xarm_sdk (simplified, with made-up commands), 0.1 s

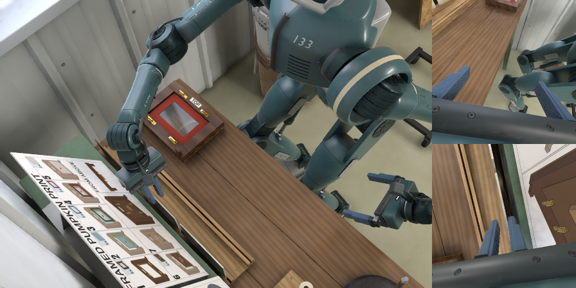R 556 80 108, -1 35 -94, 97 24 8, 16. L 124 343 105, 38 -74 -56, -91 -41 -7, 110. Base. Camera 574 649 1307, -16 -45 -88, -87 49 -9
right.set_servo_cartesian([555.9, 80.4, 108.1, 175.3, -19.8, 105.6])
right.set_gripper_position(126)
left.set_servo_cartesian([123.8, 343.1, 105.5, -172.6, -55.9, -71.9])
left.set_gripper_position(850)
base.move(0.0, 0.0, 0.0)

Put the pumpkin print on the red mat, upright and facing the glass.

right.set_servo_cartesian([556.0, 80.4, 108.1, 175.5, -20.2, 105.5])
right.set_gripper_position(2)
